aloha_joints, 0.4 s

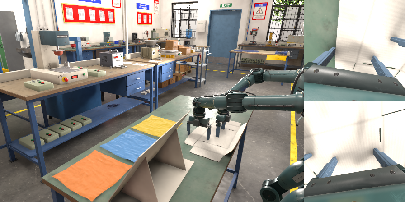R joints 84 19 -110 84 -94 68 -112, 472 -65 15, 0 0 -100, -1 -100 0, 110. L joints 80 6 -107 48 97 -72 -49, 567 63 15, -4 0 -100, -100 1 4, 110. Torso joints 403. Base. Camera 214 1141 621, 50 -80 -33, -84 -54 1
[1.404, 0.099, -1.864, 0.831, 1.693, -1.261, -0.854, 1.00, 1.458, 0.334, -1.915, 1.473, -1.646, 1.182, -1.959, 1.00, 0.403, 0.000, 0.000, 0.000]

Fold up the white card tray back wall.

[1.428, 0.121, -1.855, 0.882, 1.697, -1.285, -0.830, 1.00, 1.443, 0.333, -1.921, 1.462, -1.656, 1.164, -1.962, 1.00, 0.402, 0.000, 0.000, 0.000]
